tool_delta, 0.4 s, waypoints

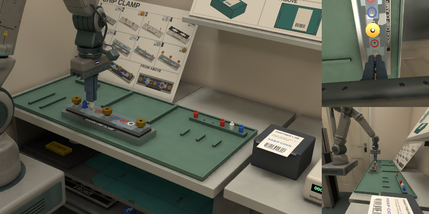R -172 538 1229, 1 100 1, -56 1 -83, 3. Camera 620, 2 42 91, 100 -4 0

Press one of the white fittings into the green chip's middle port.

R500500507500500500497
